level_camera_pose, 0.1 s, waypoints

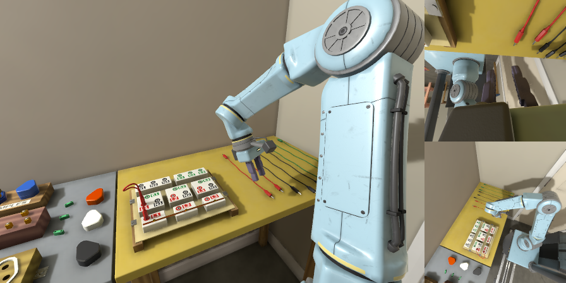R 114 329 478, 32 90 -30, 68 1 74, 27. Camera 426, -2 41 91, 100 4 0
R529582370532590470568501574027

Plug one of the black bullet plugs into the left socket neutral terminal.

R541584375537580453578501563027
